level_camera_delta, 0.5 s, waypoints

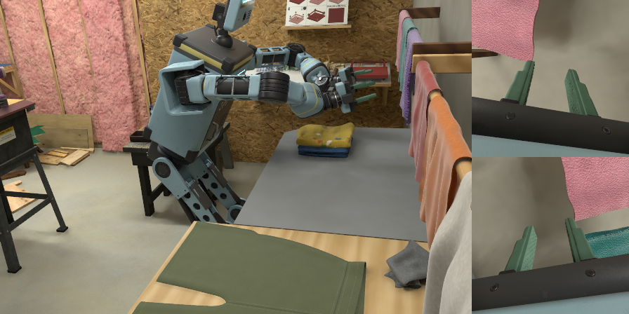R 474 433 1650, 97 -24 -3, -24 -97 8, 39. L 528 436 1857, 82 -23 -52, 24 97 -6, 41. Base. Camera 1512, -3 38 93, 100 7 0

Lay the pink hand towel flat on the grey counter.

R544466490483498447500 L550463474483499447500 B500500500
